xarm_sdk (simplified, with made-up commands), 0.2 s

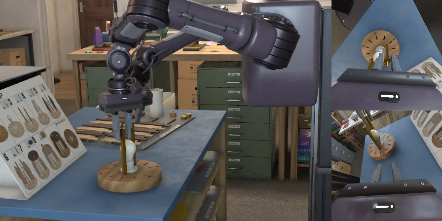R 490 -189 121, -2 82 -57, 94 -18 -28, 27. L 469 73 152, 0 0 -100, 82 57 0, 22. Base. Camera 171 1512 574, 12 -96 -24, -99 -11 -4
right.set_servo_cartesian([489.6, -188.5, 121.4, -153.9, -50.6, 58.7])
right.set_gripper_position(210)
left.set_servo_cartesian([469.1, 72.9, 151.7, 179.9, -0.1, 125.1])
left.set_gripper_position(168)
base.move(0.0, 0.0, 0.0)

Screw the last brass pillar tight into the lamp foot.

right.set_servo_cartesian([489.5, -188.6, 121.4, -154.0, -50.6, 58.8])
left.set_servo_cartesian([469.6, 73.0, 152.1, 180.2, 0.1, 151.6])
left.set_gripper_position(67)
base.move(0.0, -0.2, 0.0)
